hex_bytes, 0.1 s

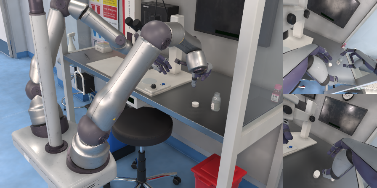R 266 540 1270, -1 91 41, 56 -34 75, 54, tips 17 16 137, 26 87 138, 5 87 138, -11 31 88. L 109 497 1302, 64 50 -59, -60 -17 -79, 60, tips 17 -13 137, 26 -89 138, 6 -90 138, -15 -90 134. Camera 1528, 0 44 90, 100 -1 0

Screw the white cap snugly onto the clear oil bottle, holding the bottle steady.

7FB8168618747F072D7CE8008008008008008008008008008008008008057F182480A8098076EC800800800800800800800800800800800800
